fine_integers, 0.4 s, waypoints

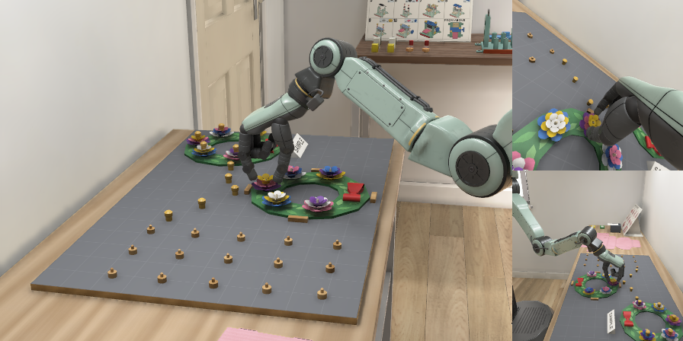R 699 -340 54, 4 0 -100, 99 -10 4, 18, tips 20 29 149, 21 79 151, 8 53 88, -13 48 78. Camera 461 947 550, 18 -92 -35, -98 -18 -3
69866,-33962,5438,23069,20898,407,1792,1966,2868,14914,2083,7860,15063,762,5280,8784,-1349,4839,7791

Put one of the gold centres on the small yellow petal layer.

69954,-33951,7852,23660,20201,392,2432,1956,2665,14814,1972,8483,14969,766,5280,8930,-1350,4838,7851
